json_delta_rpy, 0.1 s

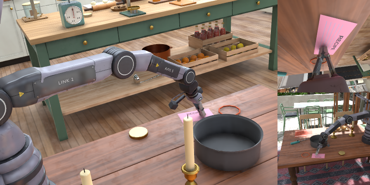R 679 150 780, 40 9 -91, -22 98 0, 0. Camera 68 -736 1394, 34 84 -43, 90 -43 -11

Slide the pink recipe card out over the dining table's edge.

{"arm": {"position": {"x": -6.5, "y": 3.4, "z": 0.1}, "rotation": {"roll": -0.1, "pitch": 0.9, "yaw": 0.2}}}
